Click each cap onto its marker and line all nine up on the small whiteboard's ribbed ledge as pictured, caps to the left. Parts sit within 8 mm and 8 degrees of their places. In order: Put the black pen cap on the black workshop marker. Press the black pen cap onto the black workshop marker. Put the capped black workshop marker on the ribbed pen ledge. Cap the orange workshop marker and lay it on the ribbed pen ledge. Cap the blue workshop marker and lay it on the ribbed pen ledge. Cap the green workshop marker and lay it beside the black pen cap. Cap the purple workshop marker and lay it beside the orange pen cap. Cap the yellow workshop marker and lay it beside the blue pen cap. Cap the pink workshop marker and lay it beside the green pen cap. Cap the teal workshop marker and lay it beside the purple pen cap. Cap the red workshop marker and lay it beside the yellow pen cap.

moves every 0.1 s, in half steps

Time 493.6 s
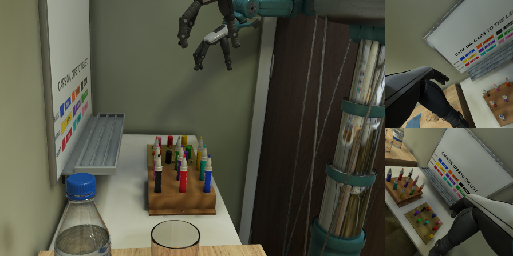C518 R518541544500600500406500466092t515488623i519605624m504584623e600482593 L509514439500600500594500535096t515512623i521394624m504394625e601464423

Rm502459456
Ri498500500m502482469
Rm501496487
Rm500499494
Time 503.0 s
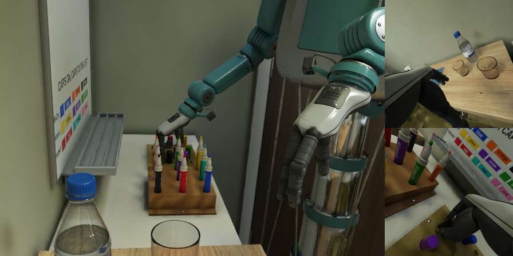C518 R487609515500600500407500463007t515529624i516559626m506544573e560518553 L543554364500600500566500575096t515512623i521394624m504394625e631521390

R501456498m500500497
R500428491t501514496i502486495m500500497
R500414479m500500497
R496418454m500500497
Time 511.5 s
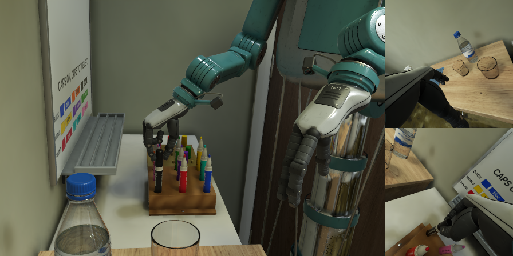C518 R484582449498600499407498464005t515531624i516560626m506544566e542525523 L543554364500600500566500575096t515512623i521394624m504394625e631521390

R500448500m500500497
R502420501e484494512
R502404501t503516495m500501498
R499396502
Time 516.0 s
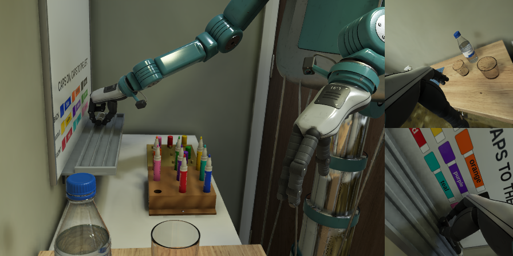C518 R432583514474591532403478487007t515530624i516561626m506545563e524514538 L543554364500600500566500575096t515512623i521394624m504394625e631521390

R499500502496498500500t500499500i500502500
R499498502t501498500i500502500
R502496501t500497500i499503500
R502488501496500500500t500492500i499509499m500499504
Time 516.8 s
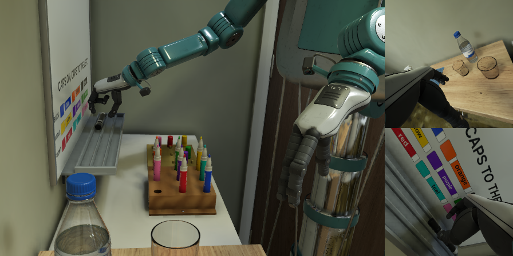C518 R434576515475593527403478488022t515521624i515572625m506543569e526511548 L543554364500600500566500575096t515512623i521394624m504394625e631521390

R583484507488502489500
R593506510486502488500m500500502
R592522512484502487500
R587540512484502487500m500500501
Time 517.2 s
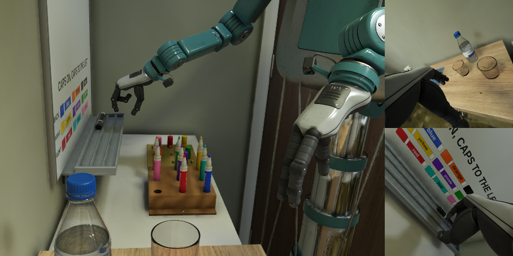C518 R454575517483597518402485490022t515521624i515573625m506543574e536509560 L543554364500600500566500575096t515512623i521394624m504394625e631521390

R579552510485504485500
R573564508487504486500e539504512
R564570508486502488500
R557574509486502488500
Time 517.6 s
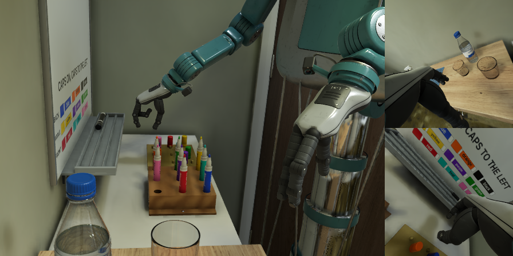C518 R468585518492599509400493494022t515521624i515573625m506543574e545510563 L543554364500600500566500575096t515512623i521394624m504394625e631521390

R551572508488502489500
R537558504491502491500
R521540503494502494500
R507520499
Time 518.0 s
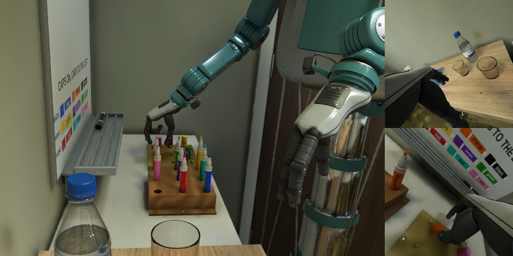C518 R478600519500600501400500495022t515521624i515573625m506543574e549512561 L543554364500600500566500575096t515512623i521394624m504394625e631521390

R502506501498500499500
hold
hold
hold
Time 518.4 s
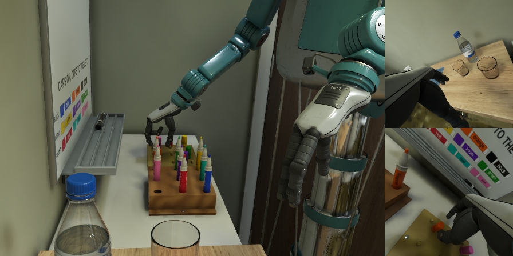C518 R478600519500600500400500495022t515521624i515573625m506543574e549513561 L543554364500600500566500575096t515512623i521394624m504394625e631521390

R498518499t500505500i499496500
R499534497
R499540497t500505500i500496500
R499532497t500505500i500495500
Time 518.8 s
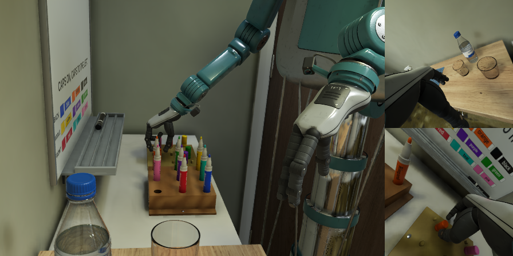C518 R478606519500600500400500495016t515526624i515569625m506543574e549515557 L543554364500600500566500575096t515512623i521394624m504394625e631521390

R500522500t500504500
R500514500t500504500i500495500
Rt500504500i500495500
Rt500504500i501495500
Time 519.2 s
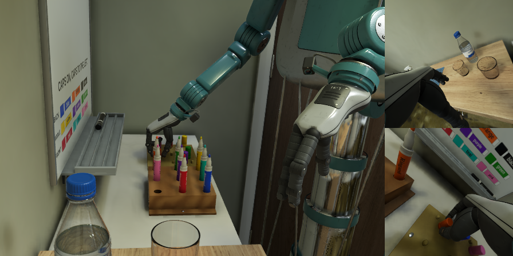C518 R478609519500600500400500495009t515530624i515565625m506543574e549517554 L543554364500600500566500575096t515512623i521394624m504394625e631521390

R500498500t500505500i501495500
R500494500t500503499i500497499
R500474500t501507497i501493497m500500498
R501448498t501512496i502488496m500500497
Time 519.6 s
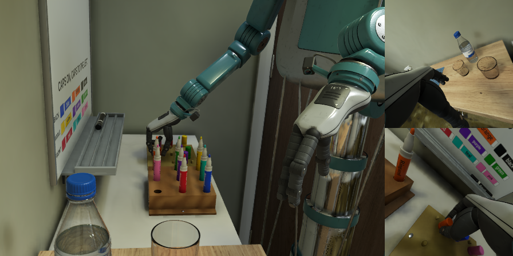C518 R478607519500600500400500495006t515532624i515562625m506544574e549516556 L543554364500600500566500575096t515512623i521394624m504394625e631521390

R501422489500498500500t501513496i502488496m500500497e494466547
R501406473500496500500m500500497e488464546
R502410446500490500500m500500497e483476527
R503422424500488500500m500500497e479492504
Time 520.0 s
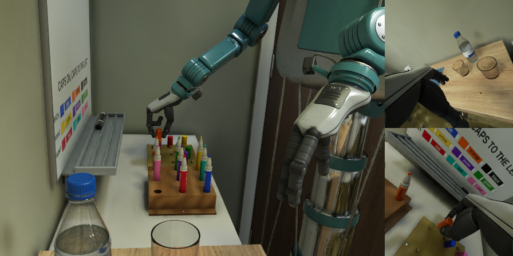C518 R478589513500600500400500492005t515532624i516561625m507544570e548510564 L543554364500600500566500575096t515512623i521394624m504394625e631521390

R503430412499486502500t502512496m500500497
R504434411499486502500
R504444406500484500500m500500497
R504456406500484500500
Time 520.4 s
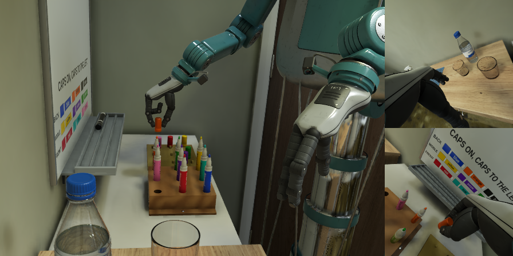C518 R479577497499600500401499483005t515533624i516561625m507544567e543511560 L543554364500600500566500575096t515512623i521394624m504394625e631521390

R501472423499488502500m500500497
R503488445499492502500
R502498471
Rm500501498
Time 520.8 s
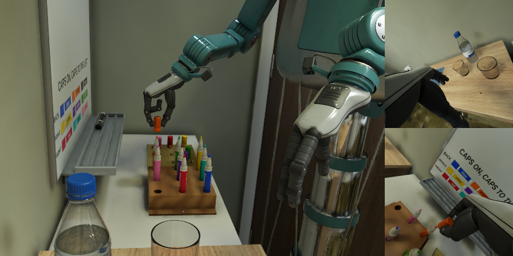C518 R480572482498600500403498476005t515533624i516561625m507544564e540515552 L543554364500600500566500575096t515512623i521394624m504394625e631521390

hold
hold
hold
R501518498t502515495i502486495m500500501
R502536497t503524491i504477491
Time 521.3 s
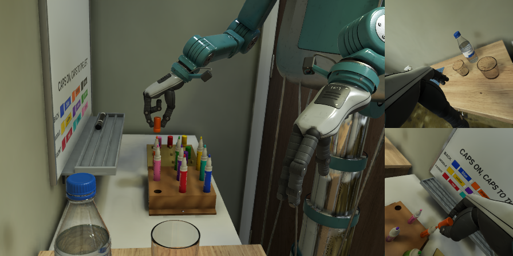C518 R480573482498600500403498476005t515533624i516561625m507545562e540515552 L543554364500600500566500575096t515512623i521394624m504394625e631521390

R502548497t504527489i505474489
R501548498t504527489i505473488
R502540501
R502530501
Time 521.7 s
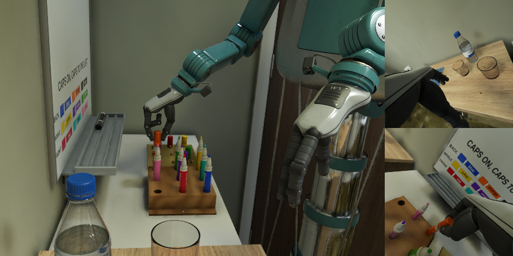C518 R480583482498600500403498476005t516533624i516561625m507545563e542518549 L543554364500600500566500575096t515512623i521394624m504394625e631521390

R503524504e499500497
R506526506
R508526507
hold
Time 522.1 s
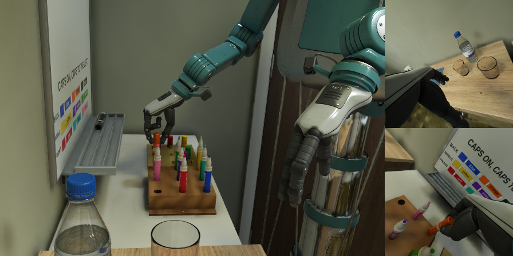C518 R480584482497600499403496475004t516534624i516561625m507545563e542517549 L543554364500600500566500575096t515512623i521394624m504394625e631521390

hold
R503496502
R500466500t502524491i504476490m500500499
R497430498t502523491i504477490
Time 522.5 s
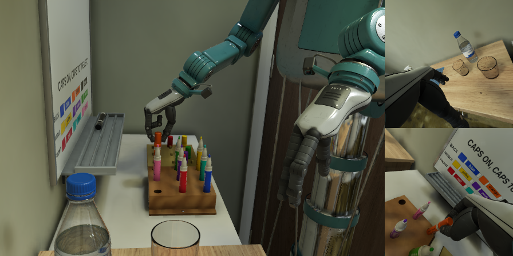C518 R480582482498600499403498476004t516534624i517561625m507545563e542517550 L543554364500600500566500575096t515512623i521394624m504394625e631521390

R498400499i502478491
R500390500t505521492
R500392500t508520493e467476518
R496392500502500501500i502479491
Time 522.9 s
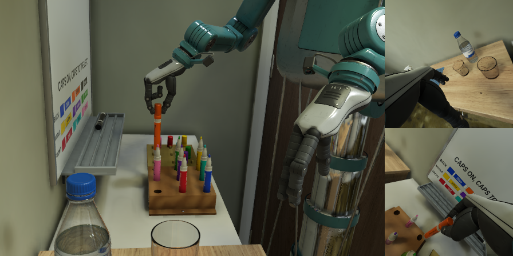C518 R480560482498600499403498476004t514534624i516561625m507545562e537513554 L543554364500600500566500575096t515512623i521394624m504394625e631521390

R487400502507502504500i504479492
R469434506515506510500t503521492i504480492
R450474507523510517500
R441506508527512522500
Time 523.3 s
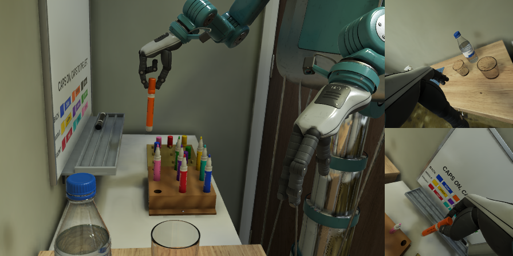C518 R474546483491599509403493479005t517534624i518561625m507545562e530511551 L543554364500600500566500575096t515512623i521394624m504394625e631521390

R439520507528512524500
R441526508528512524500
R442526509528512524500
R442528509526512523500
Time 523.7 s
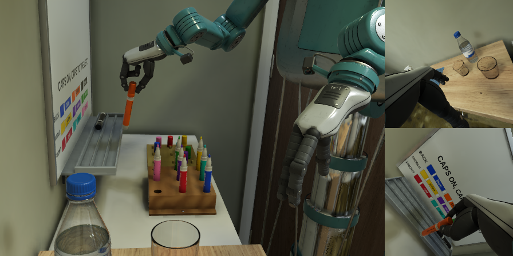C518 R460550486476592530403480485005t517534624i518561625m507545562e526514542 L543554364500600500566500575096t515512623i521394624m504394625e631521390

R443530507526510523500
R443532507526510523500
R448530508525510521500
R458524506520508518500
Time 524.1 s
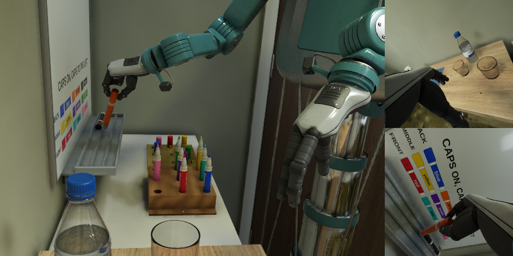C518 R450556488466582546406468487005t517534624i518561625m507545562e523515532 L543554364500600500566500575096t515512623i521394624m504394625e631521390

R472516505514506512500
R486508504
R496502500
hold
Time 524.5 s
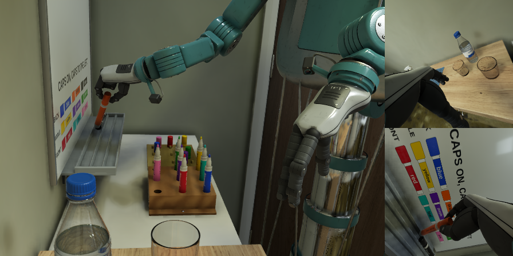C518 R444558489463575554408463488005t517534624i518561625m507545562e522515528 L543554364500600500566500575096t515512623i521394624m504394625e631521390

hold
hold
R498526495497498498500
R494552485490496492500t503517494i500483494
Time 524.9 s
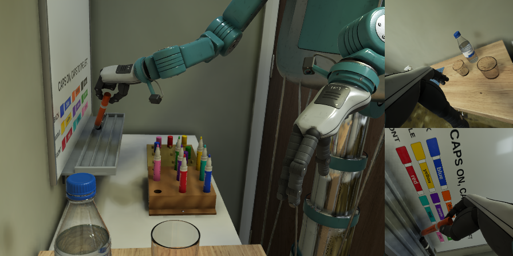C518 R444560488463576553408463488005t517534624i518561625m507545562e523516527 L543554364500600500566500575096t515512623i521394624m504394625e631521390

R485564469484494487500t503515495i500485495e492500468
R474564456481492485500t503513496i501487496e483494456
R470568458480492482500t502512496i502488496
R473570471480494482500i502489496
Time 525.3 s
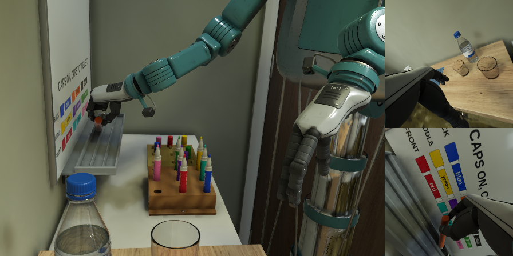C518 R440574480469585542405472487005t518533624i515562625m507545562e520515519 L543554364500600500566500575096t515512623i521394624m504394625e631521390

R481558485484494487500t501511497
R490542494489496491500t500510497i501490497
R496522500493498496500
hold
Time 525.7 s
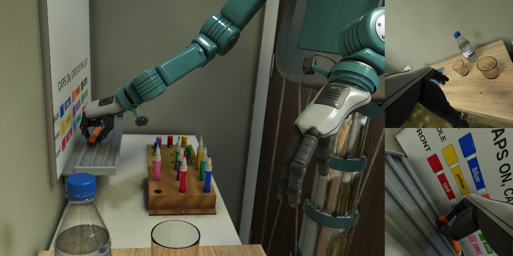C518 R437583478474590535404477487006t516533624i515562625m507545562e519514514 L543554364500600500566500575096t515512623i521394624m504394625e631521390

Rt502510497
hold
hold
R499502502497500501500t501505499i501495499
R499502502494498499500t500501500i500501500
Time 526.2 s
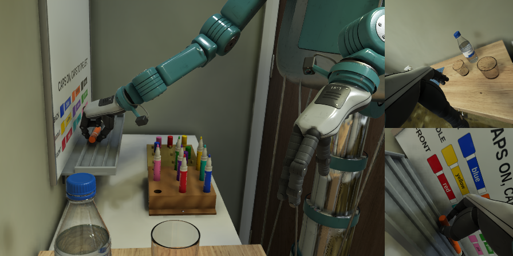C518 R437583478474591534404477487006t516533624i515562625m507545562e519514514 L543554364500600500566500575096t515512623i521394624m504394625e631521390

Rt500499500
R499500502496500500500t500498500i500501500
R499498502497500501500t500498500i500502500
R499496502t500497500i500502500
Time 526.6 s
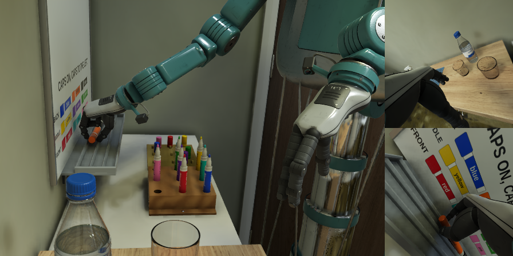C518 R437584478474592530403477487008t516531624i515564625m507545562e519514516 L543554364500600500566500575096t515512623i521394624m504394625e631521390

R502488501496498500500t500490500i500508500m500499504
R505476503494498499500t500491500m500499506
R515456515494500499500m500501507
R526444531493500496500m500500506
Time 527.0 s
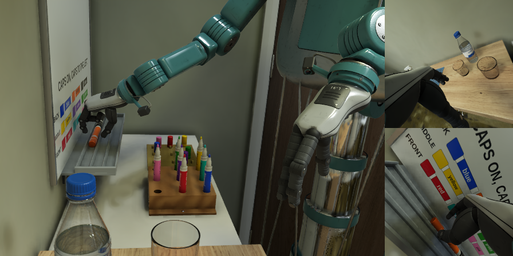C518 R439578479474593527404477487021t516522624i515572625m507544568e520514522 L543554364500600500566500575096t515512623i521394624m504394625e631521390

R541460557492500493500m499500506
R551486581491502491500e526488606
R555506590490504490500e530482606
R555518590488504489500m500500501
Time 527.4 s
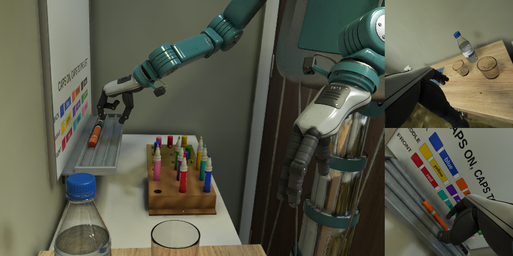C518 R447573491479595522402481489022t516521624i515572626m506544573e525512543 L543554364500600500566500575096t515512623i521394624m504394625e631521390

R555530587488504489500
R554536585488504489500
R553544582488502489500
R551550581488502489500
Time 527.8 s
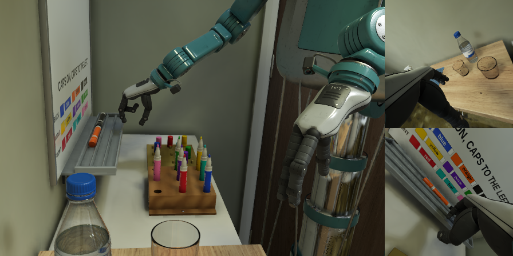C518 R459580509487598514401488493022t516521624i515573626m506544574e533507560 L543554364500600500566500575096t515512623i521394624m504394625e631521390

R551552581490504490500e532474550
R550552578490504490500e529474543
R548556575490502490500
R543556567489502491500
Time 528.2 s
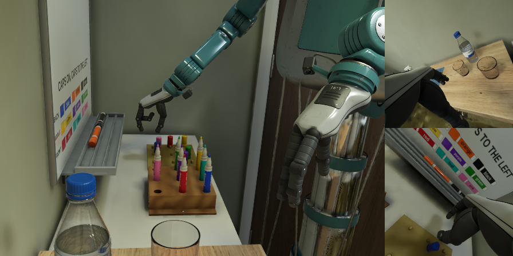C518 R471592527496600505400496495022t516521624i515573626m506544574e540503569 L543554364500600500566500575096t515512623i521394624m504394625e631521390

R531550547490502492500
R517540528494502494500
R508524511
R503508504
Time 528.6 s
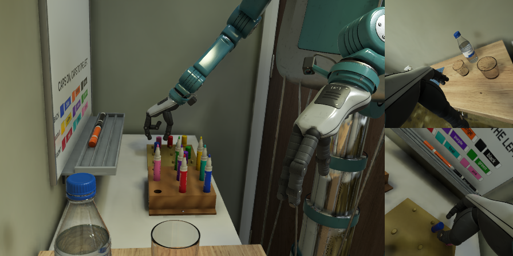C518 R476601534500600500400500497022t516521624i515573626m506544574e543504569 L543554364500600500566500575096t515512623i521394624m504394625e631521390

hold
hold
R500500500
R500510500t500504500i500495500
R499526497
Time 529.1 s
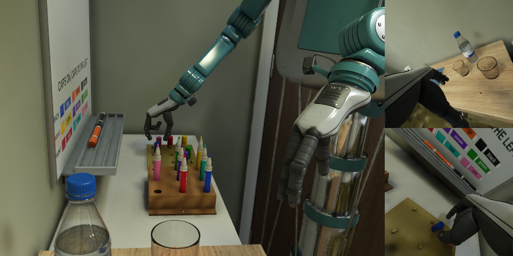C518 R476601534500600500400500497022t516521624i515572626m506544574e543504568 L543554364500600500566500575096t515512623i521394624m504394625e631521390

R498536495t500504500i500495500
R498536495t500504500i500494500
R501528498
R502516501t499503500i500494500
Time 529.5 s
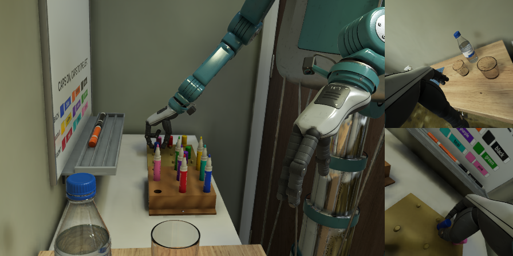C518 R475608533500600500400500497013t516526624i516566626m506544574e543509563 L543554364500600500566500575096t515512623i521394624m504394625e631521390

R500508500t499503500i500494500
Rt499504500i500494500
Rt500504500i501494500
Rt501503499i501495498
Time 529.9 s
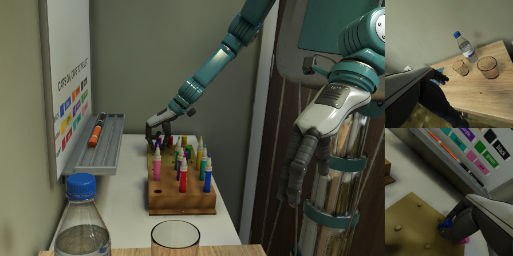C518 R475609533500600500400500497008t515529625i516560626m506544574e543510562 L543554364500600500566500575096t515512623i521394624m504394625e631521390

R499486502t501508497i501490496m500500497
R499460502t502513496i502487495
R504432493i502489496m500500497
R513414477500496500500t501514497i502488496m500500497e492444552
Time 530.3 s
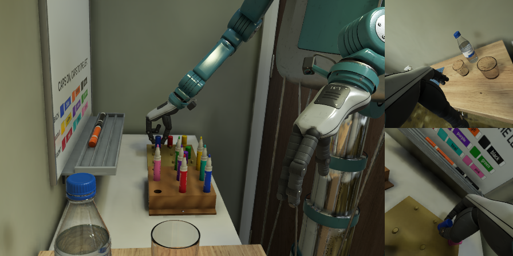C518 R476602533500600500400500497007t515529624i516558625m506544571e543505568 L543554364500600500566500575096t515512623i521394624m504394625e631521390

R523416454500492500500m500500497e490450543
R535434428498488499500m500500497
R543448410498486499500
R546452404500486500500t501512496m500500497
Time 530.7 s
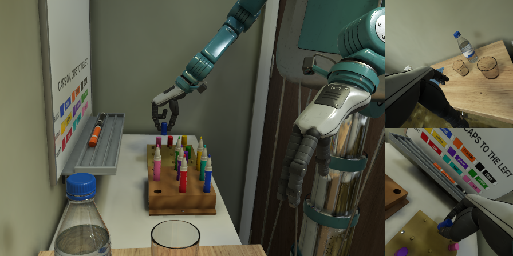C518 R482587520500600500401499489006t515530624i516559626m506544568e543499573 L543554364500600500566500575096t515512623i521394624m504394625e631521390

R546454404500486500500
R543454405500484500500e496518482
R546458404500484500500m500500497e493524476
R546462404500484500500
